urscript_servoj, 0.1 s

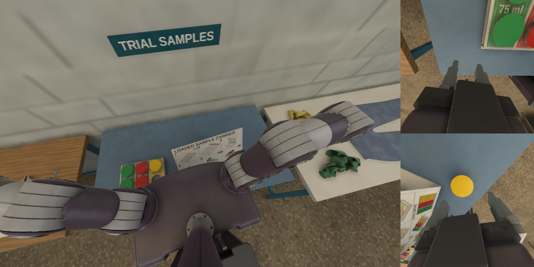R joints 87 24 54 105 3 -3 -40, 75 -438 143, 0 -1 -100, -76 -65 1, 94. L joints 67 39 38 97 1 6 -83, 184 487 126, 0 0 -100, -26 -97 0, 42. Torso joints 949. Base. Camera 2 -19 926, 46 -14 -88, -30 -95 0
servoj([1.5104, 0.4125, 0.9347, 1.8386, 0.0486, -0.0496, -0.6976]) # right
rq_move(0) # right
servoj([1.1770, 0.6819, 0.6700, 1.6918, 0.0094, 0.1010, -1.4491]) # left
rq_move(141) # left
set_torso([0.949])
set_base([0.000, 0.000, 0.0000])

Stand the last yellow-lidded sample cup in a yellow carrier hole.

servoj([1.5113, 0.4717, 0.9249, 1.8176, 0.0365, -0.0781, -0.6689]) # right
servoj([1.1766, 0.6819, 0.6706, 1.6922, 0.0090, 0.0999, -1.4482]) # left
set_base([0.000, 0.000, -0.0001])
